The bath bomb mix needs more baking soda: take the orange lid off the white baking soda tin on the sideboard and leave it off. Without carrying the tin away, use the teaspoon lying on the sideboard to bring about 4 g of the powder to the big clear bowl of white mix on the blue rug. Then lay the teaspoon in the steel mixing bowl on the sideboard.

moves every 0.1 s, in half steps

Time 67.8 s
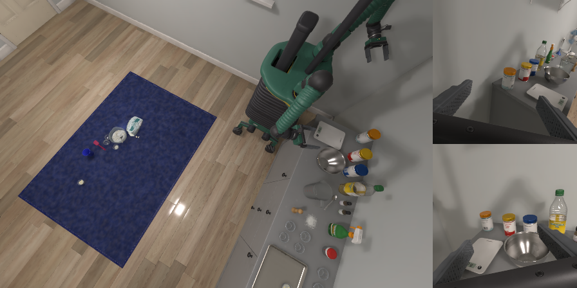C572 R655731335597522494496489401110e613650373 L790727482514528405401509488110e737647524

R498498501 L498498501
R511500503 L499502491
R529504506499498503500 L499510479
R556510511500496507500 L501520460501498502500
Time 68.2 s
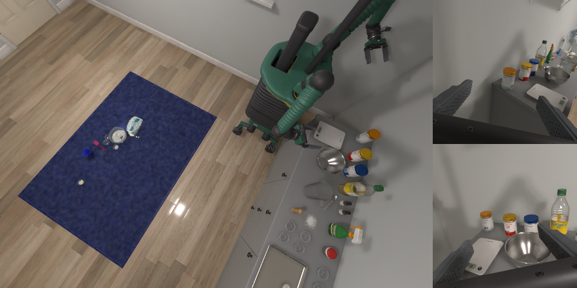C572 R659732336597523495497489401110e615649373 L790729478514528405401509488110e738647524

R579518515500496512500 L500532439504498502500
R596522516501494513500 L503540423504498502500
R605522518501494513500 L503542416504498502500
R607522519501494513500 L501544413504498502500
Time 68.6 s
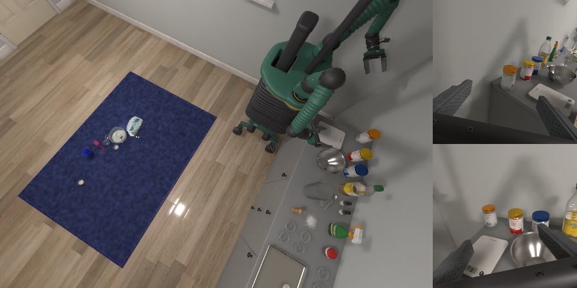C572 R680737340595532499502490401110e623646373 L791737462514530406401507487110e742649520

R606522520502494515500 L498544412504498502500
R606524520502494515500 L499544414504498502500
R606524520499494514500 L501544413504496502500
R606522520499494514500 L501546413504496502500
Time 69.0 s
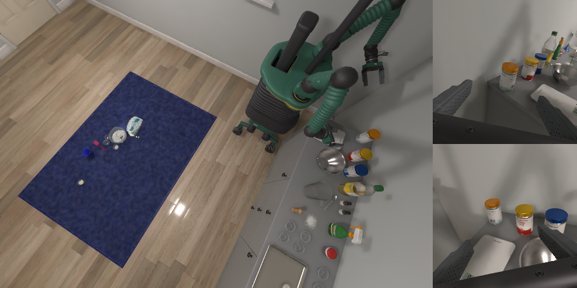C572 R702743344591541504508491401110e634643372 L791747443515532406401505486110e749653514

R605522518499494514500 L501546413504496502500
R605522518501494513500 L501544413504498502500
R605522518501494513500 L499544414504498502500
R606522520499494514500 L499544414505496501500
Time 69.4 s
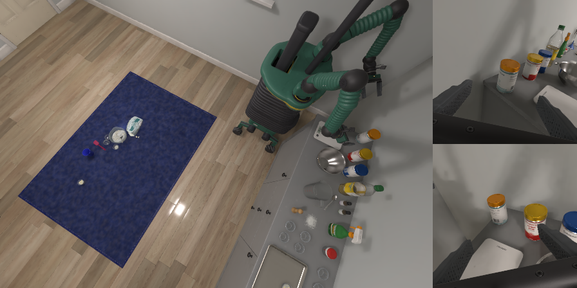C572 R724748347586550509514493401110e645643370 L791757425515535407401503485110e757660507

R607520519499496514500 L501544413505496501500
R605520518499496514500 L501544413504496502500
R606520517501494513500 L503542412504496502500
R606520517501494513500 L503542412504496502500
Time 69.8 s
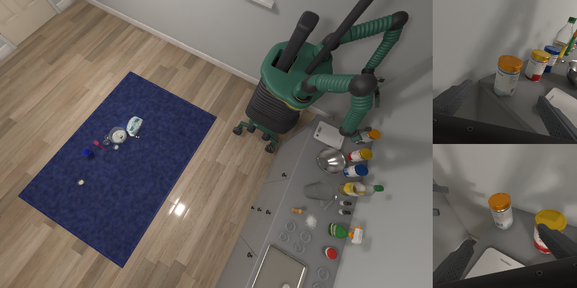C572 R747754352580558514520496402110e656646367 L792767406516538409401502483110e763669497

R606522517498496513500 L500544411504498502500
R606520517498496513500 L501546413504498502500
R606520517499494514500 L502546415504496502500
R604518517500494512500 L506548421
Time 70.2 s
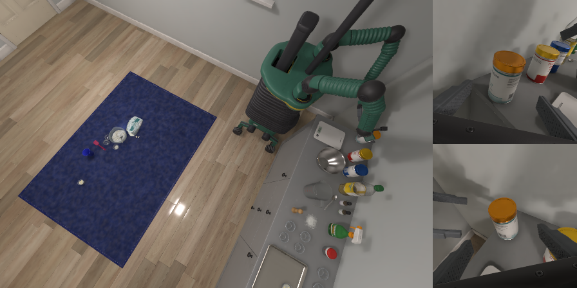C572 R769759355573566517525498403110e671653365 L792777388516540410402500482110e767679485

R601518516500496512500 L508550432
R583514513499498510500 L508544448
R560508510498498508500 L507530465
R534502505 L504516484
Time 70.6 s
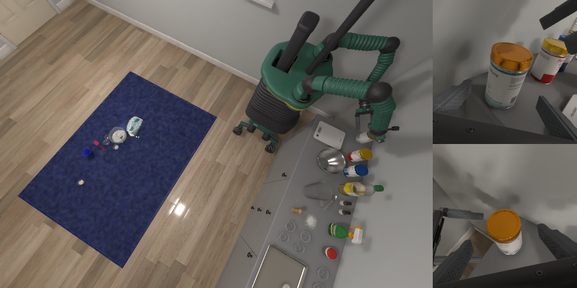C572 R785763358568571519527500404110e685659368 L794786377516540410402500482110e768690476

L501502495
hold
hold
hold
hold
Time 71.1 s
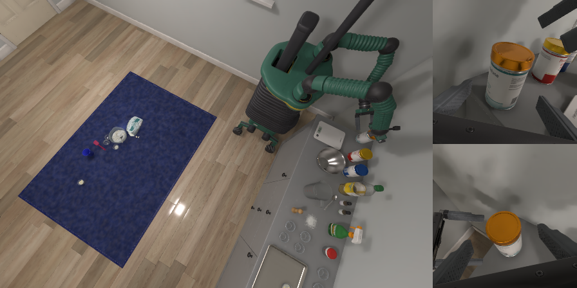C572 R785762358568571519527500404110e687659369 L794787377517540410402500481110e768691476

hold
R499494503
R498494504 L498494504
hold
hold
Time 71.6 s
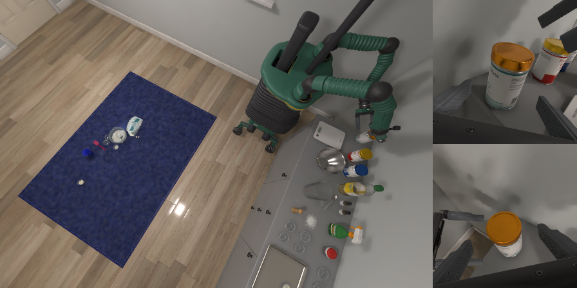C572 R785762358568571519527500404110e687659369 L794786377517540410402500481110e768691476

R498496501 L498496501
hold
R501498502 L498498497
R510508505 L501504483
R520520509 L505512469
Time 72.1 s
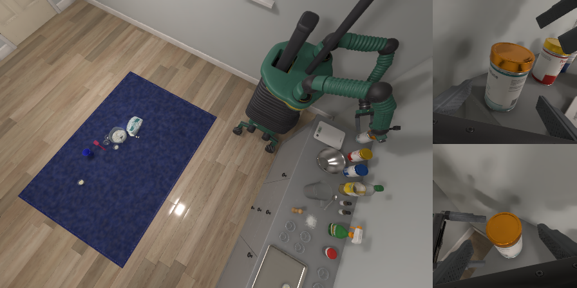C572 R787763359568571519527500404110e688660369 L794787375517540410402500482110e768692475

R532532514 L509518453
R541538513 L510524443
R543542516 L509524438
R540540516 L510524443
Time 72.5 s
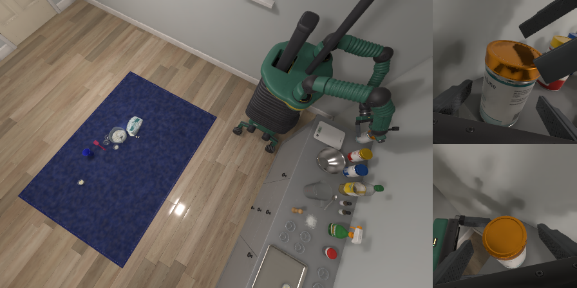C572 R795772361568571519527500404110e694668368 L797793363516540410402500482110e767701468

R533530512 L507518454502500499500
R524520509 L505510466
R511508507 L503502482
L500498496500498500500
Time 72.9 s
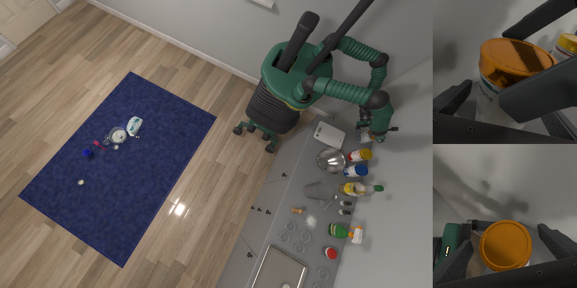C572 R800777363568571519527500404110e699674368 L798795356516541410402500482110e765707463

hold
hold
R498496501500500500460 L499496503500500500460
R498496501500500500460 L499498503500500500460
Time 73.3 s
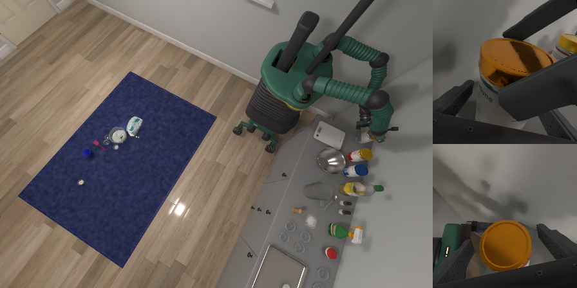C572 R800776363568571519527500404100e699674368 L798795357517541410402500482097e765707463

R498496501500500500460 L499498503500500500460
R498498501500500500460 L498496501500500500460
R497498502500500500490 L498496501500500500460
R497498502500500500490 L498496501500500500490
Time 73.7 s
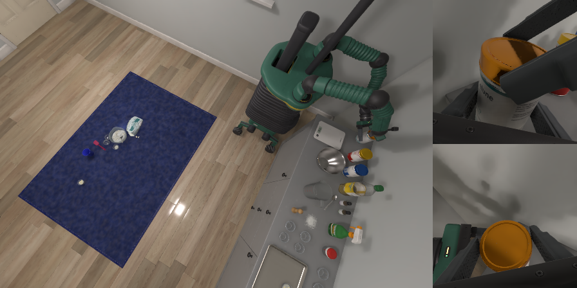C572 R800776363568571519527500404084e699674368 L798796356516541410402500482077e765707463

R498498504500500500490 L498496501500500500490
L499496503500500500490
hold
hold
L498496501
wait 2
R498492501
R498486501
R498480501
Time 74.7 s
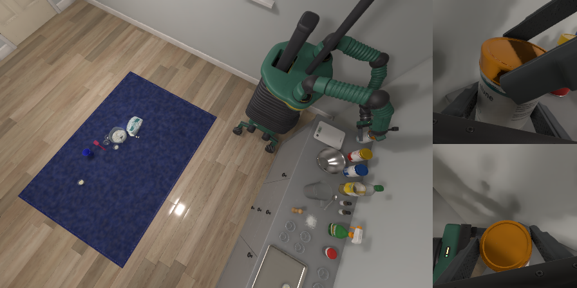C572 R800776363568571519527500404084e699673368 L798795356516541410402500482077e765707463

R497474502
R498464504
R498452504
R497452502
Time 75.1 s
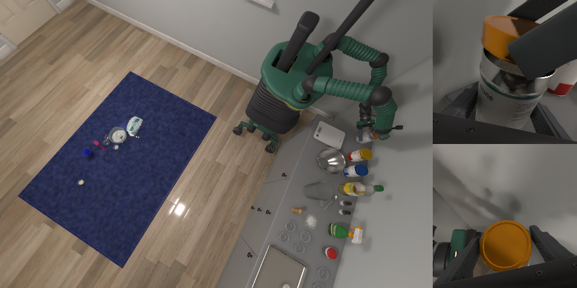C572 R800769363568571519527500404084e698668371 L798796356516541410402500482077e765707463

R497460502
R499474503
hold
hold
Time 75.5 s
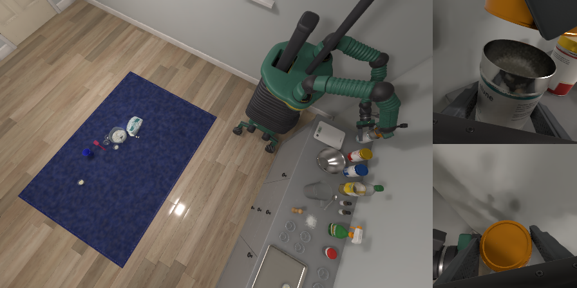C572 R800764363568571519527500404084e697665373 L798796356516541410402500482077e765707463

hold
R481496493 L498496501499500498533
R460496484
R436494471 L497496502
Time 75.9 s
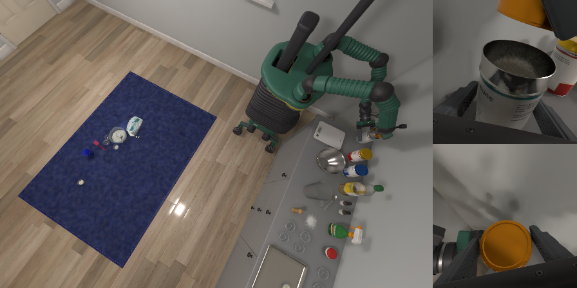C572 R796764361568571519527500404084e694664372 L798796356517541410402500482098e765707463

R417494464 L496494505
R407494458 L494488518
R407496458 L493480535
R404496458 L488468557
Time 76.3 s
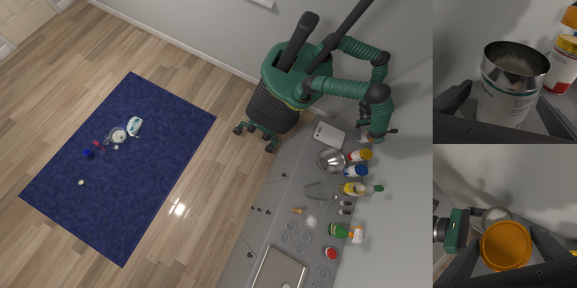C572 R779763352568571519526500404084e683659366 L797794360517541410402500482110e766704465

R405494459 L485458575
R405494459 L480452587501502502500
R404494458 L475452590501504502500e503430547
R404494458 L471450590503506501500e498430550
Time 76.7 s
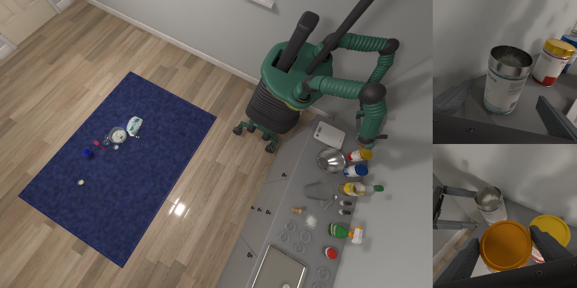C572 R759762343568571519527500404084e672655363 L794785376517542411402500482110e767689475

R406496457502500499500 L466450591503510501500e494430555
R406496457 L462448591504512500500e489432558
R407494458 L459450590505514501500e483432557
R407494458 L457448592505514501500
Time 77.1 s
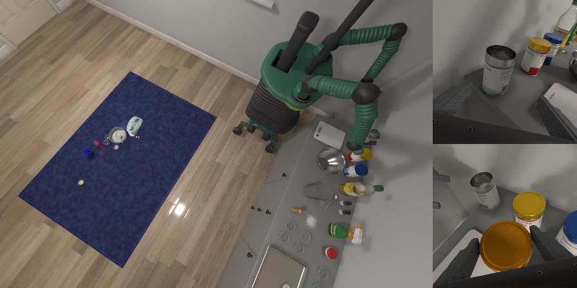C572 R740762333569570519526500404084e663653361 L786775395511545411401501489110e765674487

R407494458 L457448592505516501500
R406494457 L457448592505516501500
R406494457 L457450592505514501500
R407496458 L457450592505514501500
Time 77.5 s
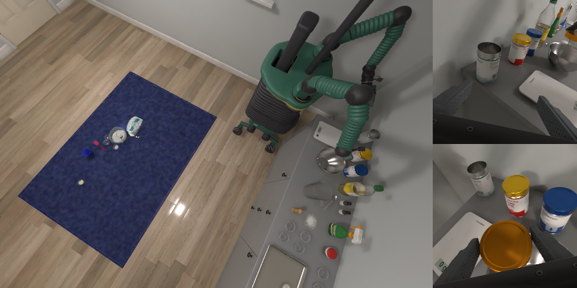C572 R720761324569570519527500404084e655653359 L778765414503548413400501498110e757659497

R407494458 L456448590505516501500
R407494458 L459450586505516501500
R407494458 L462456579505514501500
R408494457500502500500 L470466563504510502500
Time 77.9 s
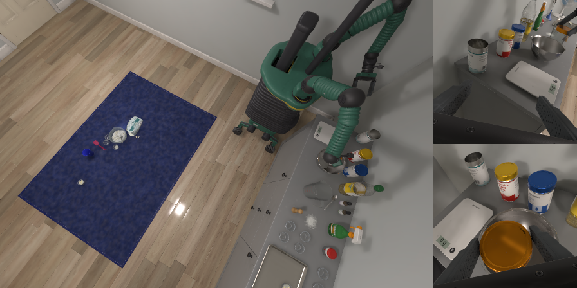C572 R701760315569570519527500404084e648656356 L770755431495552415400501507110e745648503

R407496456 L480476545503508501500
R408502457 L490486522
R412510460
R429536468 L499498503
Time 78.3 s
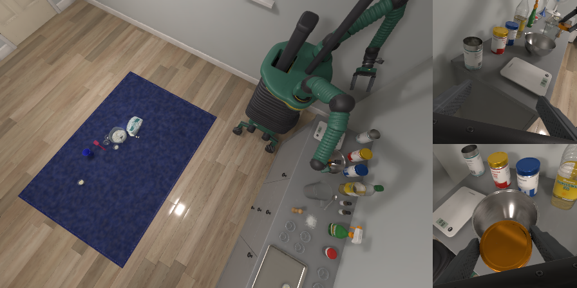C572 R682761305569570519526500403084e641662351 L767752436492553416401501510110e741645504

R449562477
R475580490
R491588496
R501590502 L499498503
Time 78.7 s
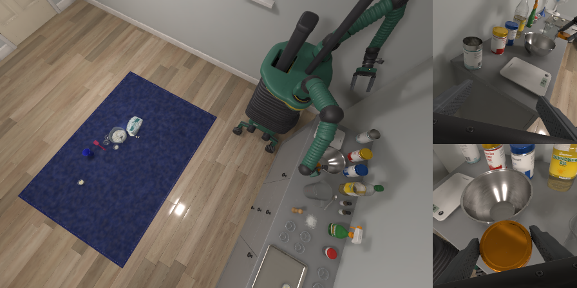C572 R675777302569570519526501403084e637674344 L767752436492553416401501510110e741645504

R500590504
R499588503
R499582503
R499562503
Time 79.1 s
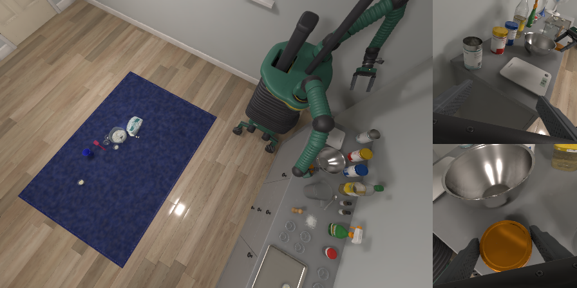C572 R675796302569570519526501403084e635688339 L767752436492553416401501510110e741645504

R499544503
R498526501
R499518503
R499508503
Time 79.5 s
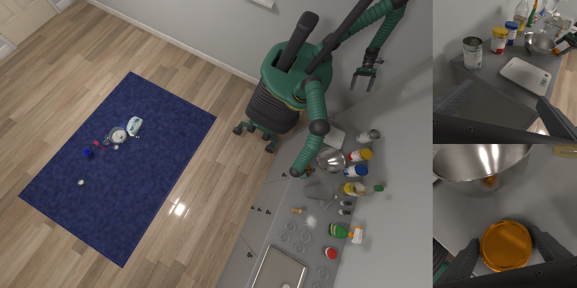C572 R675804302569570519526500403084e635694338 L767752436492553416401501510110e741645504

hold
hold
hold
hold
R500498500500500500500
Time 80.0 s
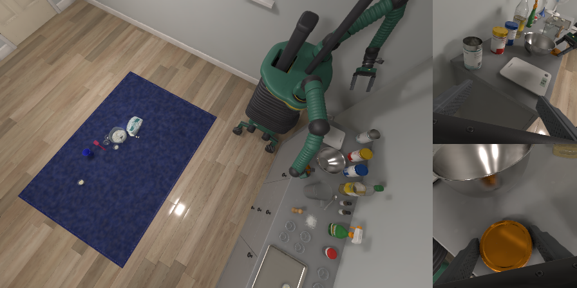C572 R675804302569570518526500403084e635695338 L767752436492553416401501510110e741645504

hold
hold
R499498503
R499496503500500500500
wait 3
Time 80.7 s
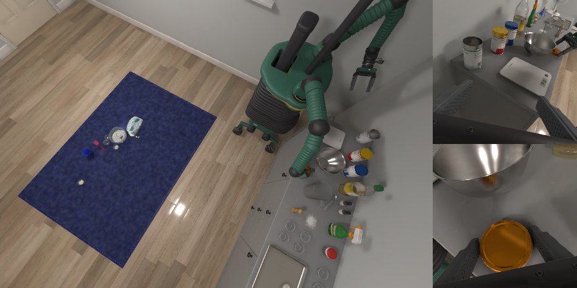C572 R675804301569570518526500403084e635695338 L767752436492553416401501510110e741645504

R499496503500500500517
hold
hold
hold
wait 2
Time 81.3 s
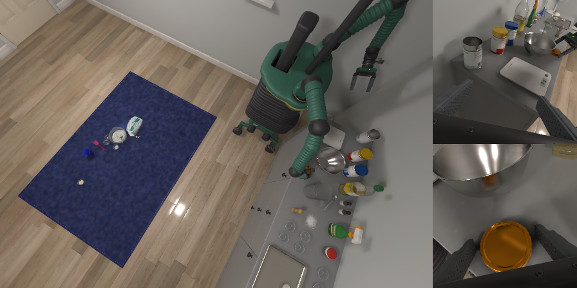C572 R675804302569570518526500403101e635695338 L767752436492553416401501510110e741645504

hold
R498488501
R497476502499500503500
R498452504
R500430504500498500500
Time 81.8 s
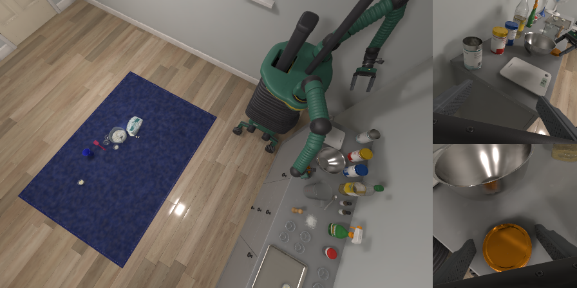C572 R675799301569570518525500403101e635690339 L767752436492553416401501510110e741645504

R515418510502494499500
R542418519501492497500
R564422524501490497500
R575426527501488497500
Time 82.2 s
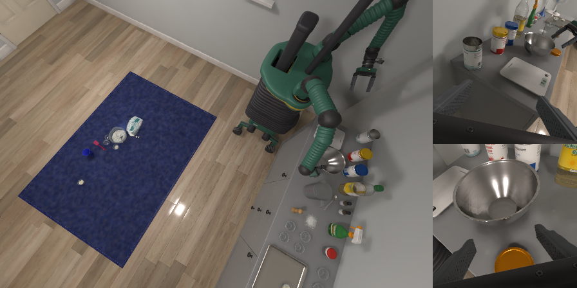C572 R682783304568570521530500405101e639677342 L767752436492553416401501510110e741645504

R578428528501486497500
R576430529502488496500
R577434530503488498500
R581440530502486496500
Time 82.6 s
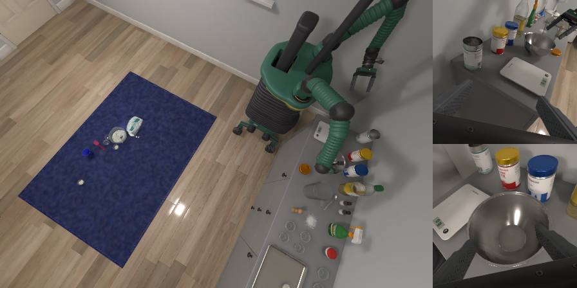C572 R698769310567569528538500407101e647668347 L767752436492553416401501510110e741645504

R587448531502484496500
R591456531502486496500
R595464533502486496500
R596472535501486497500
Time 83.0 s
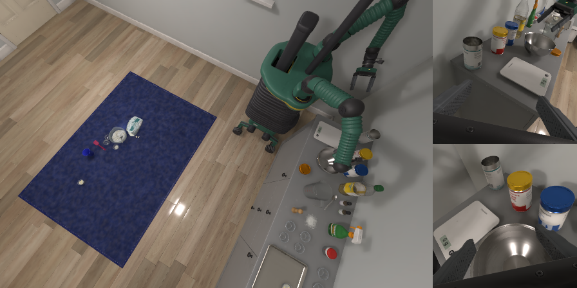C572 R717761316565567536548501412101e656665350 L767752436492553416401501510110e741645504

R592478535501486497500
R588480533500486496500
R572484526500488496500
R551488518501492497500
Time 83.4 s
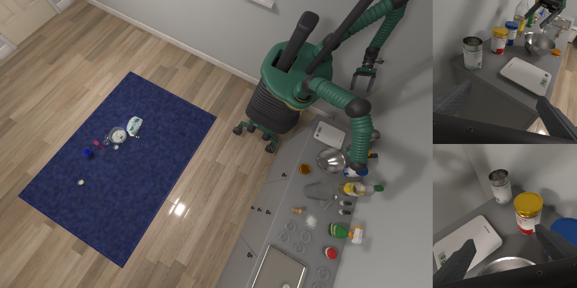C572 R735757322562565543556500417101e665666351 L767752436492553416401501510110e741645504

R528492511
hold
R499496503
hold
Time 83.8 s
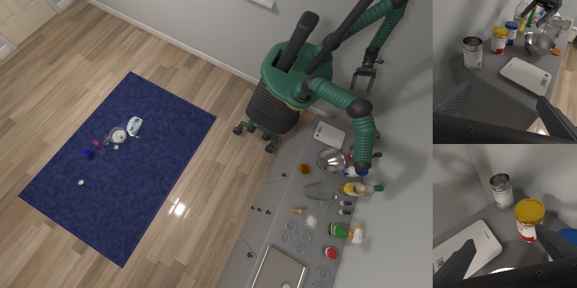C572 R739757324562565544558501418101e667667351 L767752436492553416401501510110e741645504

hold
hold
B500496500
B499489500
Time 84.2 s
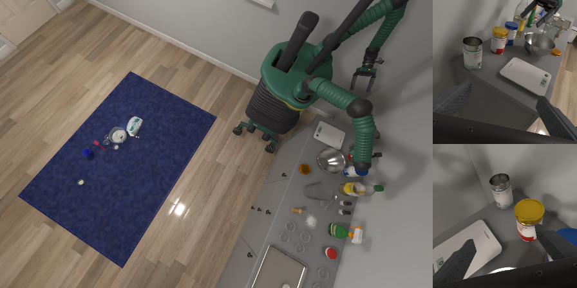C572 R739756323562565544557500418101e666667350 L767752436492553415401501510110e741645504

B499480500
B498473501
B498466501
B497460500
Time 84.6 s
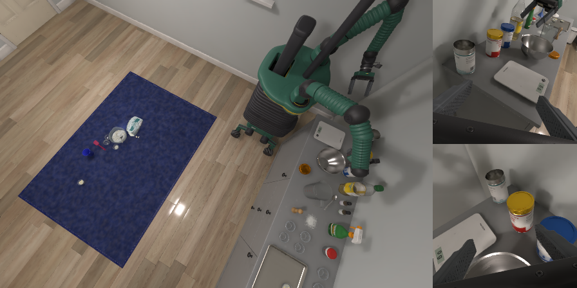C572 R732756313562565544558500418101e660667341 L760752426492553415401501510110e734645495

B497454501
B497448501
B497443501
B496439501
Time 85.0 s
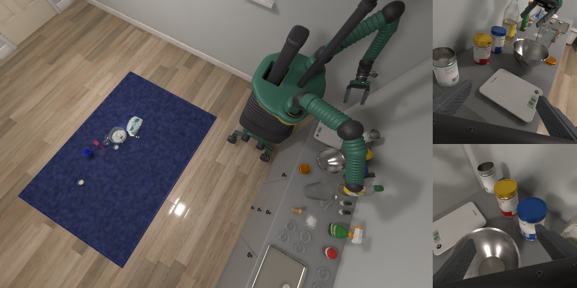C572 R719756293562565544558500418101e648667322 L747752406492553415400501510110e722645476

B496436501
B496432501
B496430501
B495429501
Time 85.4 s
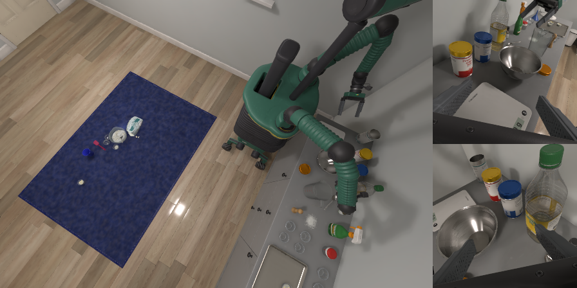C572 R703757269562565544558500419101e632667298 L730752381492553415400501510110e706645452

B495429501
B496429501
B496430501
B496432501
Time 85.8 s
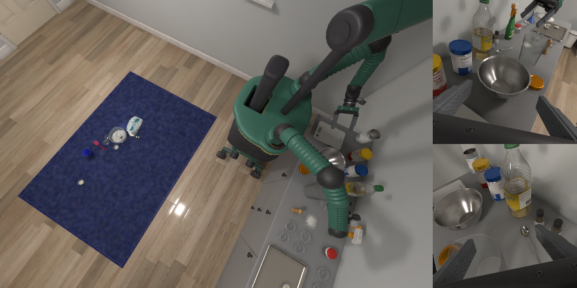C572 R686757243562565545558500419101e616667272 L713752356493553416400501509110e689645427

B496435501
B496439501
B496443501
B497448501
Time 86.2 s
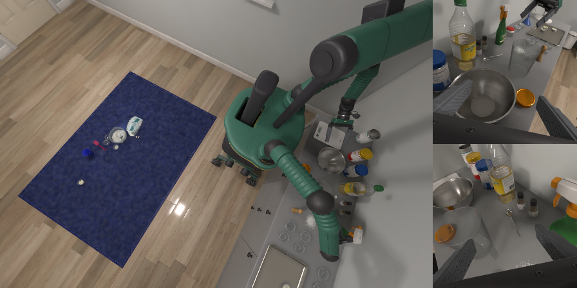C572 R672757221562565545559501419101e601667250 L699752334493553416400501509110e674645404

B497454501
B497460501
B498466500
B499473500
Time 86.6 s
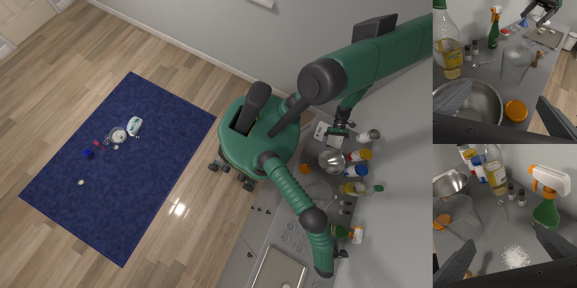C572 R663757207562565545559500419101e592667235 L690752320493553416400501509110e664645389

B499481500
B499489500
hold
hold
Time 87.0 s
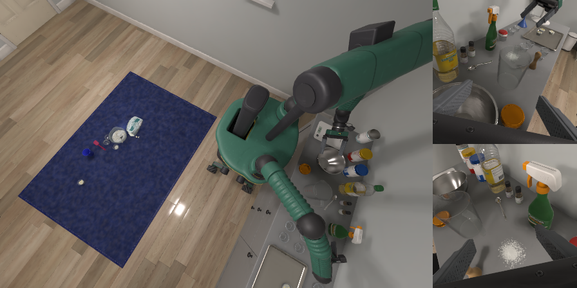C572 R661757203562565545559500419101e589666230 L688752317493553416400501509110e661645385

hold
hold
hold
R497500499500500500460
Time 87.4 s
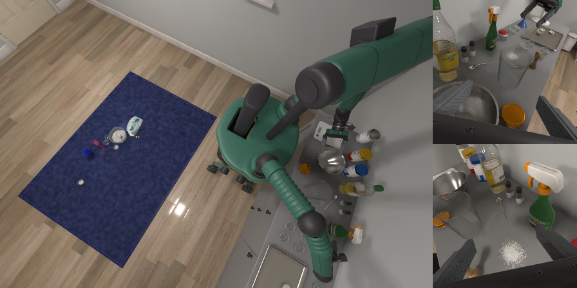C572 R662757204561565545559500419101e589667230 L688752317493553415400501509110e661645385

R508508509500498500460
R521518520499496498461 L499498503
R539534533499496498500
R551548542499494498500
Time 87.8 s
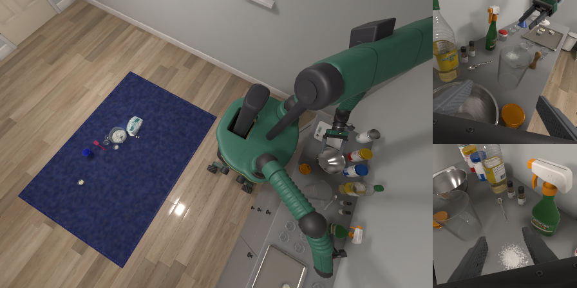C572 R667762209561564547561500421060e591669229 L688752317493553416400501509110e661645385

R557554547499492498500
R557556547499492498500
R557558547497492499500
R558558549497492499500
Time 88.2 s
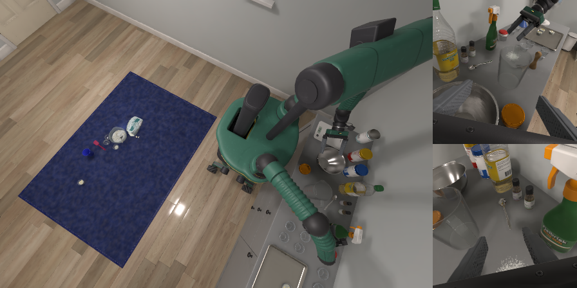C572 R680775218558564550566499425060e600678228 L688752317493553416400501509110e661645385

R555554548499494498500
R550550544499494498500
R539540533
R526526524499496498500
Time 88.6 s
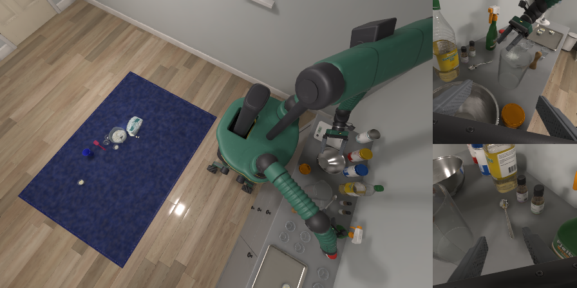C572 R689785226556564552569499428060e607687229 L688752317493553416400501509110e661645385

R513510513
hold
hold
hold
hold
